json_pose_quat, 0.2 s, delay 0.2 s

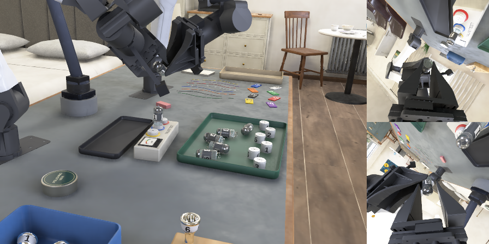R 275 -34 167, -14 90 -42, -54 -42 -73, 38. L 279 -9 158, -42 -81 -40, 89 -29 -34, 21. Camera 695 -771 344, -40 85 -34, 90 44 4
{"right": {"position": [0.275, -0.034, 0.167], "rotation": [0.497, -0.817, 0.204, 0.209], "gripper": 0.038}, "left": {"position": [0.279, -0.009, 0.158], "rotation": [0.188, 0.620, 0.563, -0.512], "gripper": 0.021}}

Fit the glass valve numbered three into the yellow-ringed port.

{"right": {"position": [0.275, -0.033, 0.167], "rotation": [0.498, -0.817, 0.201, 0.209], "gripper": 0.011}, "left": {"rotation": [0.188, 0.620, 0.564, -0.513], "gripper": 0.011}}
